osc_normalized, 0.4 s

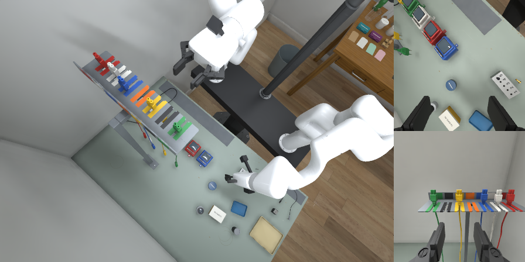R 550 -157 710, 99 8 -8, 8 -100 0, 49. L 514 192 205, 5 -34 -94, -80 55 -24, 89. Camera 760 20 1115, -28 -13 -95, -71 70 11

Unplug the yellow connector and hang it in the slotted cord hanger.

[-0.071, -0.005, -0.032, -0.007, 0.004, 0.003, -1.00, 0.000, 0.000, 0.000, 0.000, 0.000, 0.000, -1.00]
